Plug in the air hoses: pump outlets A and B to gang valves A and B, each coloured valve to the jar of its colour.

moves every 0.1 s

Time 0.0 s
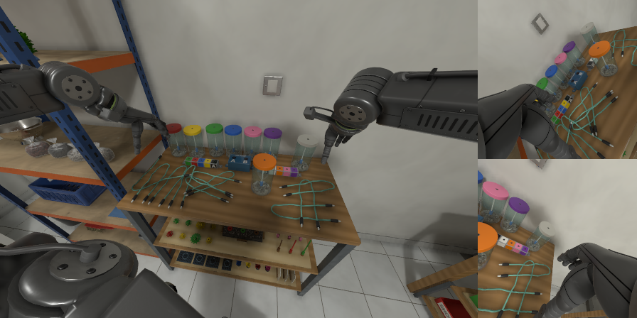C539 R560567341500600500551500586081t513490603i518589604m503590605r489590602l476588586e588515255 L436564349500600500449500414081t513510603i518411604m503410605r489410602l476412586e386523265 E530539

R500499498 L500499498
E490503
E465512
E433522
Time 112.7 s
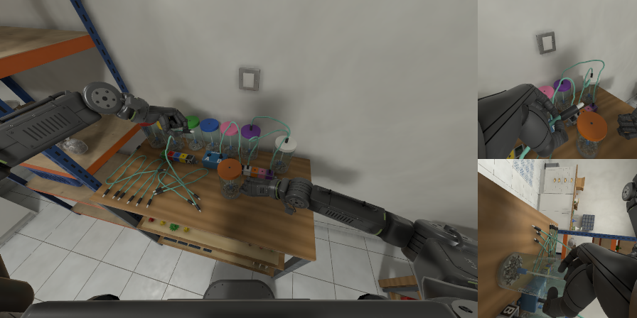C549 R506631331474565572404490475015t514520591i514559591m505536562r492534555l482533550e603597269 L456578346551582475458499409000t515469589i516455591m506462552r492464547l482465543e380554276 E500549

R441471486500497493500e452525527 L500432495493506488500
R440472488501499492500 L500432496493507486500
R439473490502501492500 L501432497493508485500e511486515
R439473492503503491500 L501435497493509485500e512485515
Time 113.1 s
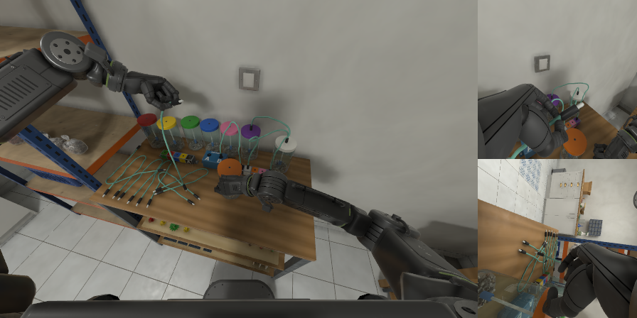C549 R485622328479567571404499472015t514520591i514559591m505536562r492534555l482533550e585605279 L456554345561571464451498413000t515469589i516455591m506462552r492464547l482465543e382549279 E500549

R438474494504505491500 L501442497494508487500
R438474497506506490500 L501453497495507489500
R438475500506508490500e422483533 L502465499496505493500
R440476503507509489500e427466536 L502477501498503495500
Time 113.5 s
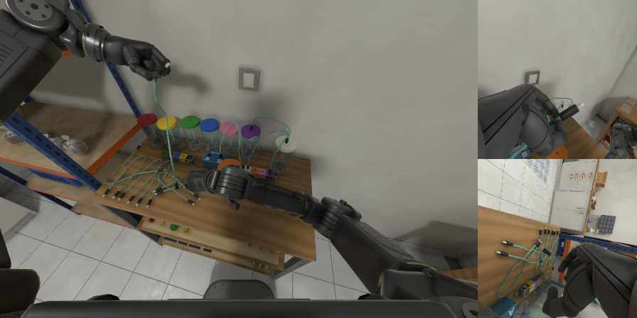C549 R467615327490565575403510478015t514520591i514559591m505536562r492534555l482533550e559605290 L456538344566560455444500417000t515469589i516455591m506462552r492464547l482465543e386545284 E500549

R446479507507509490500e435455535 L502488501
R456482510506508491500e447452529
R468488513504506494500e461457521
R479492512503504496500e475467514
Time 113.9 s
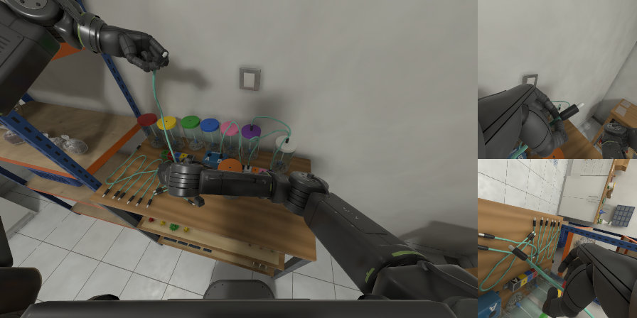C549 R448607331507559580403524490015t514520591i514559591m505536562r492534555l482533550e539590300 L457534344567557453442500418000t515469589i516455591m506462552r492464547l482465543e388544285 E500549

R490496508
hold
R501498501
R502499500
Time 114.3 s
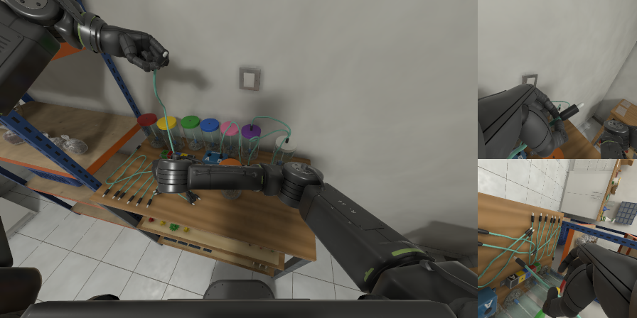C549 R445606333509558581404526493015t514520591i514559591m505536562r492534555l482533550e536585302 L457534344567558453442500418000t515469589i516455591m506462552r492464547l482465543e388544285 E500549

hold
hold
hold
L502499499
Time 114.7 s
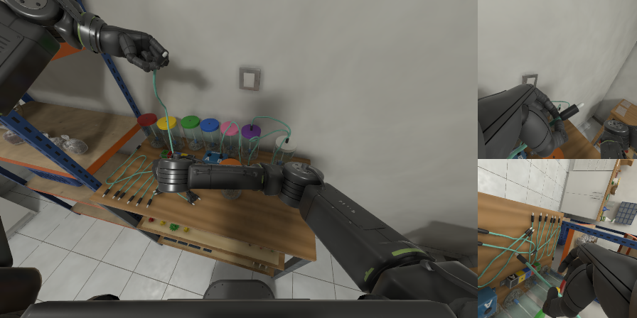C549 R445606333509558581404526492015t514520591i514559591m505536562r492534555l482533550e536585302 L457534345567558453442500418000t515469589i516455591m506462552r492464547l482465543e388544285 E500549

R503500499 L504500498
hold
hold
hold
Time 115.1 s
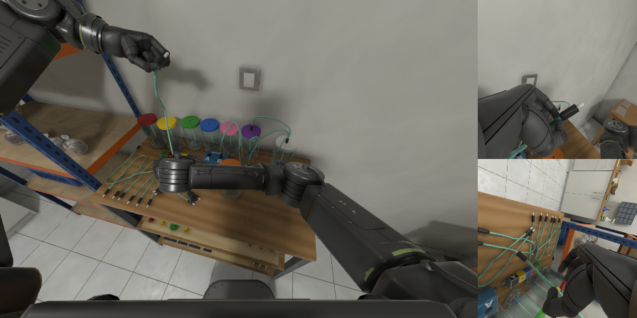C549 R446606333509558581404526492015t514520591i514559591m505536562r492534555l482533550e537586302 L457534344567558453442500418000t515469589i516455591m506462552r492464547l482465543e388544285 E500549

L501499499
hold
hold
hold
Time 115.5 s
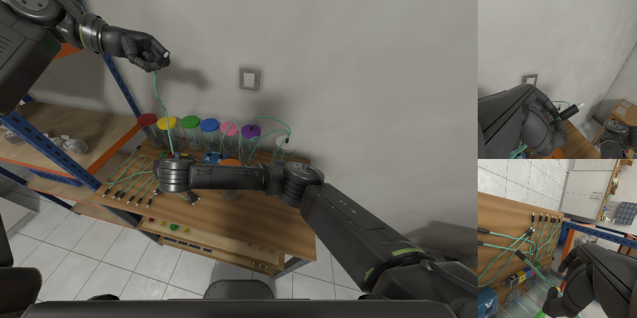C549 R446606333509558581404526492015t514520591i514559591m505536562r492534555l482533550e537586302 L457534345567558453442500418000t515469589i516455591m506462552r492464547l482465543e388544285 E500549

hold
hold
hold
hold
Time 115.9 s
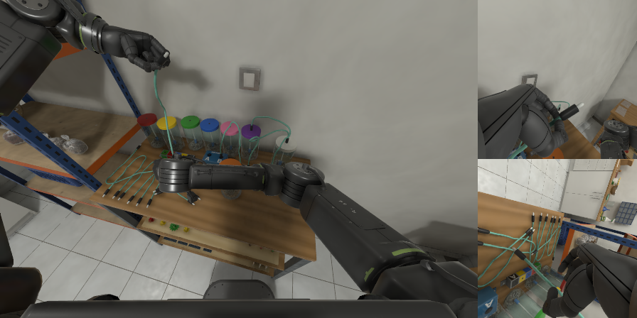C549 R446606333509558581404526492015t514520591i514559591m505536562r492534555l482533550e537586302 L457534345567558453442500418000t515469589i516455591m506462552r492464547l482465543e388544285 E500549

hold
hold
hold
hold
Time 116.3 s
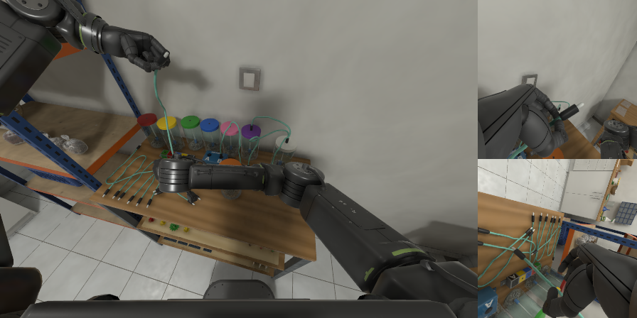C549 R446606333509558581404526492015t514520591i514559591m505536562r492534555l482533550e537586302 L457534345567558453442500418000t515469589i516455591m506462552r492464547l482465543e388544285 E500549

hold
hold
hold
hold
hold
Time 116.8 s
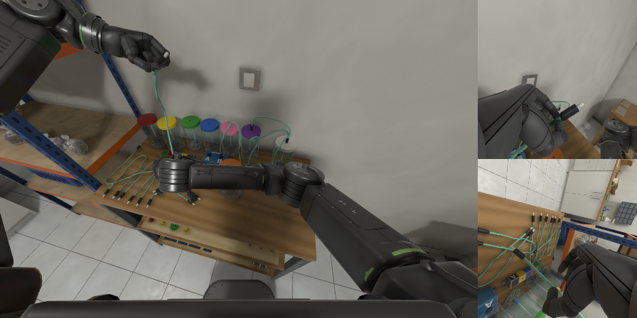C549 R446606333509558581404526492015t514520591i514559591m505536562r492534555l482533550e537586302 L457534345567558453442500418000t515469589i516455591m506462552r492464547l482465543e388544285 E500549

hold
R501498502497503501500e498492503 L504498501
R500497505495506502500e495484506 L507497505
R498495509492511502500e490478507 L511496511
R497493512489514503500e487477506 L515495516
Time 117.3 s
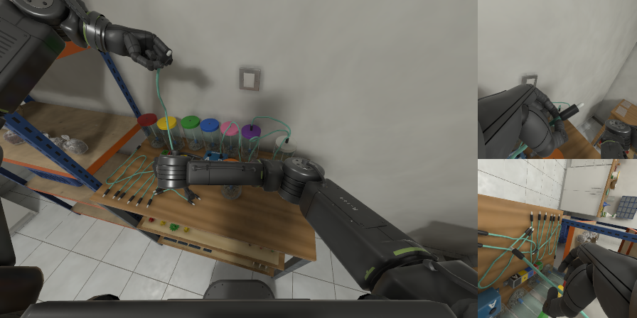C549 R445606335513562577403524497015t514520591i514559591m505536562r492534555l482533550e535582304 L459533347567558453442500418000t515469589i516455591m506462552r492464547l482465543e390544287 E500549

R497492514489515503500e486476505 L518495519t504475480i506525478r500499499
R498493512490513503500e487478504 L518495520t503478485i505522483l500499499
R499494509492511503500e490481503 L517495518t502482489i504519487m500499498r500499498
R499495506494508502500e493485502 L515495515t501486493i503515491m500500499
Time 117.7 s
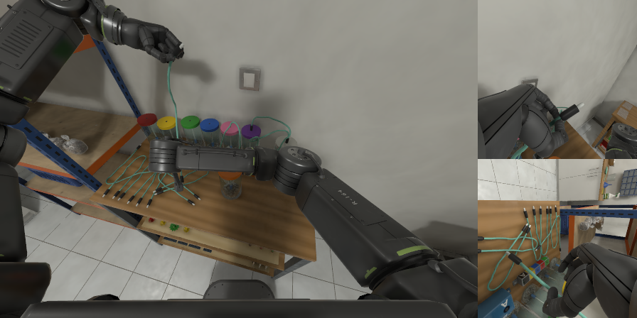C549 R445604339522572566403521510015t514520591i514559591m505536562r492534555l482533550e531574305 L464532353567557453442500419000t515469590i516455591m506462552r492464546l482465542e397542293 E500549

R500497503496505501500e495491501 L511496510t501486492r499500500
L508497507m500501501r500500501
R501499500 L505498503500500500500l500500501
hold
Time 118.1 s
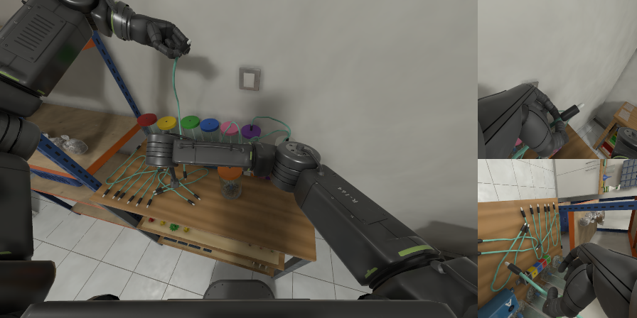C549 R444604340525574562403521514015t514520591i514559591m505536562r492534555l482533550e530572306 L467531357567558453442500418000t515470590i516456592m506462552r492463546l481464542e401540296 E500549

hold
hold
R501499498
hold
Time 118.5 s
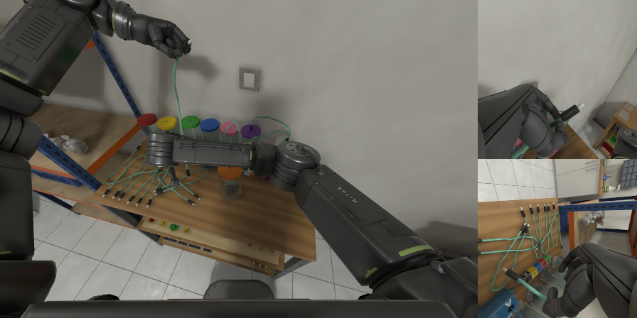C549 R444604340525574562403521514015t514520591i514559591m505536562r492534555l482533550e530572306 L467531357567557453442500419000t515470590i516456592m506462552r492463547l481464543e401540296 E500549

hold
hold
hold
hold
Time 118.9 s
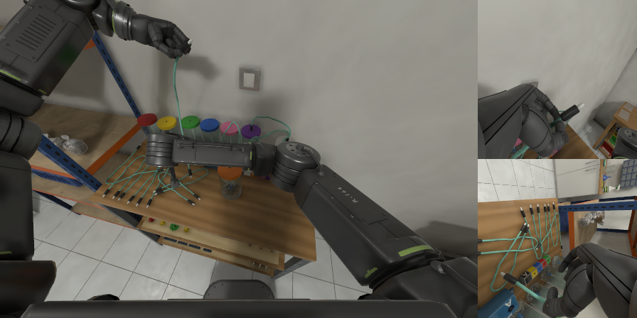C549 R444604340525574562403521514015t514520591i514559591m505536562r492534555l482533550e530572306 L467531357567557453442500419000t515470590i516456592m506462552r492463547l481464543e401540296 E500549

hold
hold
hold
hold
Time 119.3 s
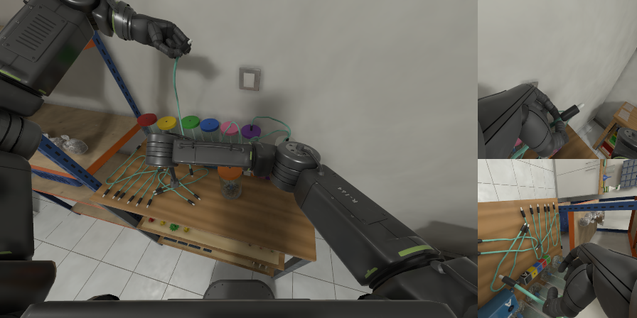C549 R444604340525574562403521514015t514520591i514559591m505536562r492534555l482533550e530572306 L467531357567557453442500419000t515470590i516456592m506462552r492463547l481464543e401540296 E500549

R503503498501500504500e507503501
R505507498502500507500e514503503
R509512497503500512500e523507504
R511516495504500515500e527514502
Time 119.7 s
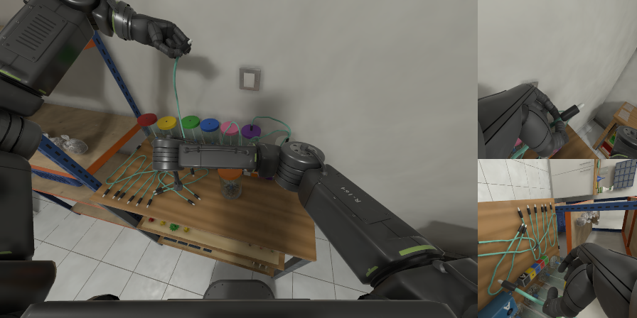C549 R445605340521574564402516514015t514520591i514559591m505536562r492534555l482533550e534573307 L467531357567557453442500419000t515470590i516456592m506462552r492463547l481464543e401540296 E500549

R511517495504500515500
R510516495503499514500
R508513497503500511500
R506511499502500509500
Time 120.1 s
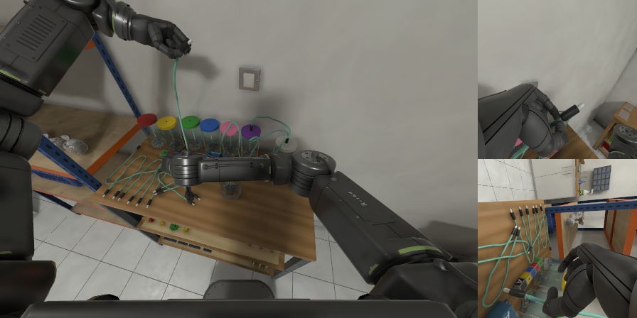C549 R448612339507574567401497514015t514520591i514559591m505536562r492534555l482533550e542580306 L467531357567557453442500419000t515470590i516456592m506462552r492463547l481464543e401540296 E500549

hold
hold
hold
hold
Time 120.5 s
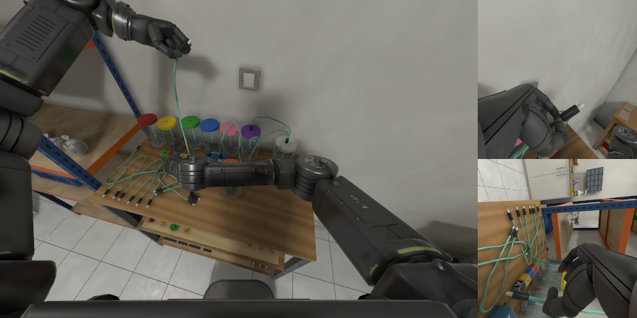C549 R448613339504573568401492514015t514520591i514559591m505536562r492534555l482533550e544582305 L467531357567557453442500419000t515470590i516456592m506462552r492463547l481464543e401540296 E500549

hold
hold
R502501500501500497500
R503502502501500494500
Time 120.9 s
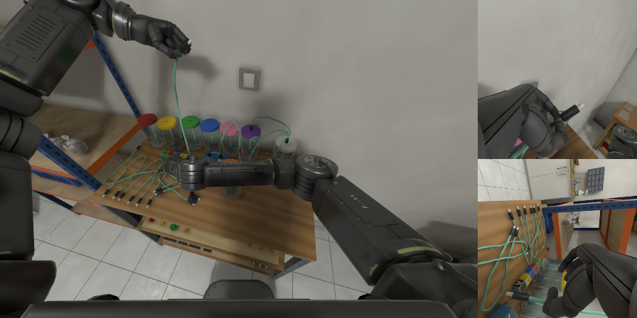C549 R448614339505573568401494514015t514520591i514559591m505536562r492534555l482533550e544582305 L467531357567557453442500419000t515470590i516456592m506462552r492463547l481464543e401540296 E500549

R503504504501500490500
R503506506501500487500
R503507507500500486500
R504507508500500487500
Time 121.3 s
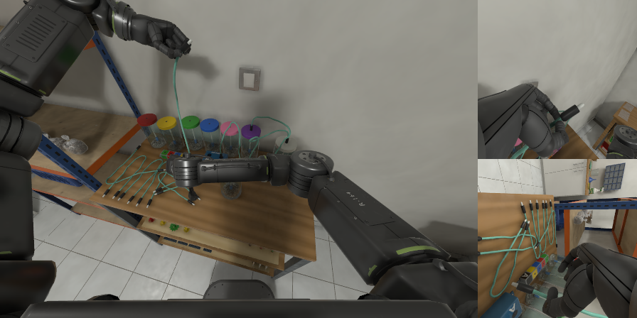C549 R449616342516571569401508514015t514520591i514559591m505536562r492534555l482533550e541579306 L467531357567557453442500419000t515470590i516456592m506462552r492463547l481464543e401540296 E500549

R504506508500500490500
R504505508501500492500
R503502505
hold
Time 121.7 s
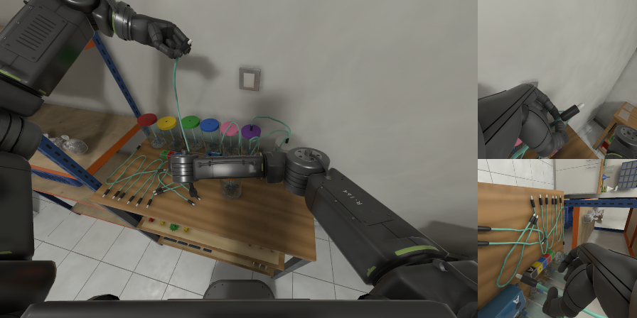C549 R451618344522569569402517514015t514520591i514559591m505536562r492534555l482533550e538577306 L467531357567557453442500419000t515470590i516456592m506462552r492463547l481464543e401540296 E500549

hold
hold
R505512507498500499500t500502500i500498501
R508523514496500497500t501504500i501495501
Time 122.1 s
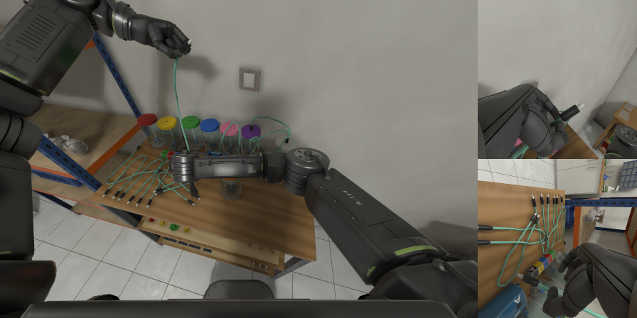C549 R451620346522570568403518514014t514521591i514558592m505536562r492534555l482533550e538577306 L467531357567557453442500419000t515470590i516456592m506462552r492463547l481464543e401540296 E500549

R509523519496501497500i501495500
R507515517t501503500i501494500
R504507511499500500500i500494500
Rt500502500i500495500
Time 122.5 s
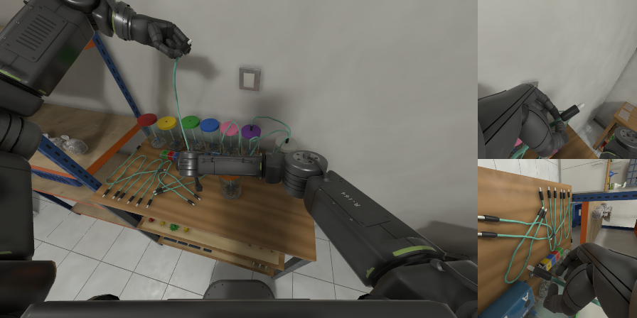C549 R453625351524571566403520514006t515525591i515551592m505536562r492534555l482533550e537578305 L467531357567557453442500419000t515470590i516456592m506462552r492463547l481464543e401540296 E500549

Rt500502500i501494500
Rt500503500i501494500
Rt500503499i501494499
Rt500503499
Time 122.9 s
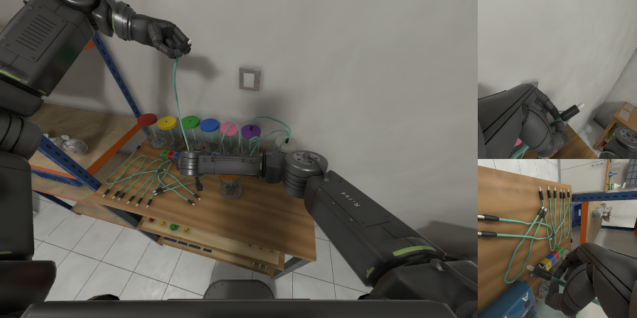C549 R453625352524571566403520513000t515528591i516545592m505536562r492534555l482533550e537579305 L467531357567557453442500419000t515470590i516456592m506462552r492463547l481464543e401540296 E500549

Rt500504500i501495499
Rt500505500
Ri500495498
Rt500507497i500494496
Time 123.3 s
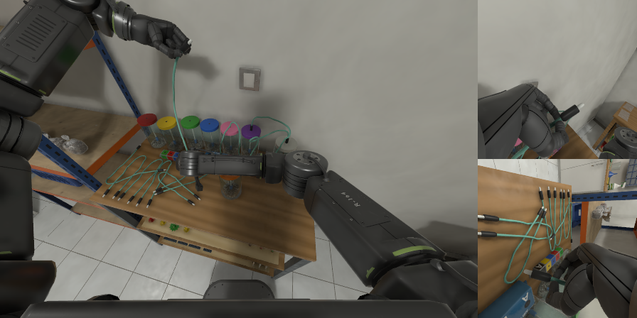C549 R453625352524571566403520513000t515529592i516544593m505536562r492534555l482533550e537579305 L467531357567557453442500419000t515470590i516456592m506462552r492463547l481464543e401540296 E500549

Rt502516490i503485488m500500498r500500498l501500498
Rt504524483i506479480m500500497
Rt504525482i506478479r500500497
Rm500500497l500500498
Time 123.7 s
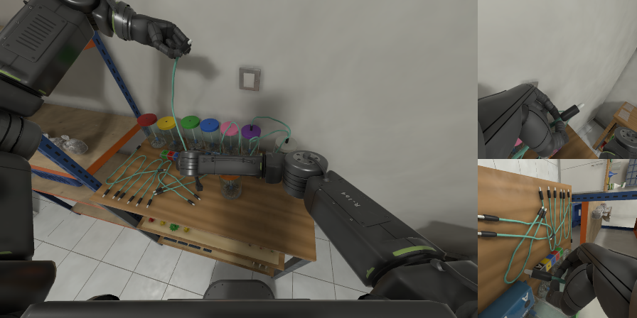C549 R453625352524571566403520513000t515530590i516544592m505537560r492534553l482533548e537579305 L467531357567557453442500419000t515470590i516456592m506462552r492463547l481464543e401540296 E500549

Ri506478480r500500498
Rm500500497r500500498l500500498
R507496496r500500498l501501498 L499502498501501501500
R516490492m500500497r500500498 L495509496502502501500
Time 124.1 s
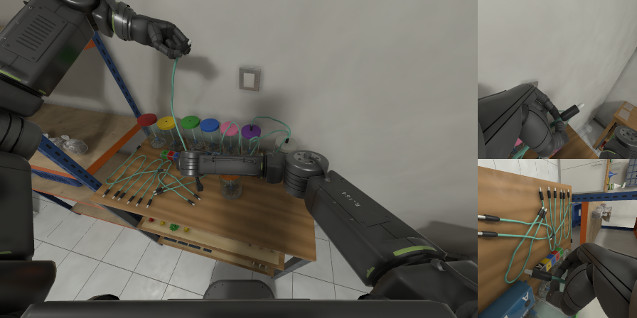C549 R454625351524571566403520513000t515530590i516544592m505537556r492534550l482534545e538579305 L467532357566558453442500419000t515470590i516456592m506462552r492463547l481464543e401540296 E500549

R525482488r500500498l500500498e527491507 L494517494504505502500
R531474484m500500498r500501498l500500498 L497525491508510504500
R533471481m500501498 L501529489512514506500
R533472481501500501500l500501499 L504531488514517507500e500506500
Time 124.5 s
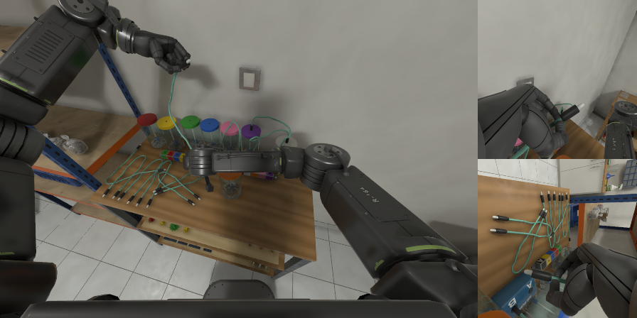C549 R462618347523571566403520513000t515530590i516544592m505537554r492534548l482534543e549575308 L465539355560564451434504425000t515470590i516456592m506462552r492463547l481464543e399544296 E500549

R532475481503500503500r499501499 L506530488515518507500e502503502
R532478481505500504500 L507528489516518506500e503503503
R532481481506500505500 L508527491516517505500e504504504
R532484482507500506500r500501499 L509526493516517505500e505500504
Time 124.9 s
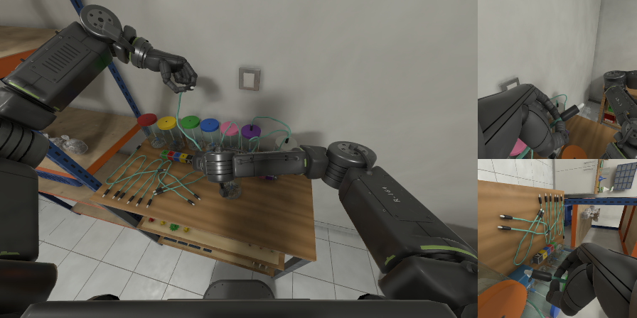C549 R474609340519568570402514514000t515530590i516544592m505538553r491535547l482535543e561573308 L466551352543578454418513444000t515470590i516456592m506462552r492463547l481464543e399546296 E500549

R532488483508500507500 L510524495517517505500
R532492484508501507500 L511522496517517504500
R532496485508501507500 L512521497517516503500e508503506
R531499486508501508500 L512519499518516503500e509499507
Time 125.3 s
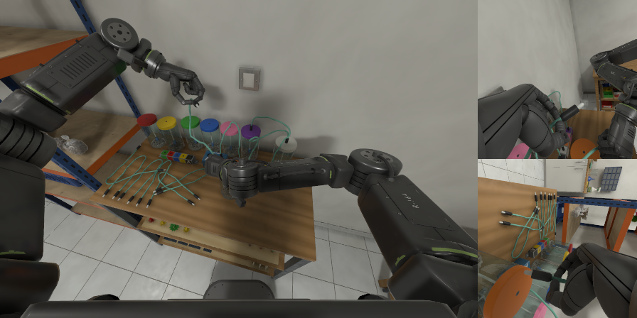C549 R484607335514563576401504515000t515530590i516544592m505538553r491536547l482535543e574576304 L469559351531588464408518465000t515470590i516456592m506462552r492463547l481464543e400546297 E500549

R531503487508501508500 L512517502518516502500e509499505
R531505489508501508500 L511514504519515502500
R530509491508501508500 L512513507519514501500
R530512493507502508500 L512512510520513501500
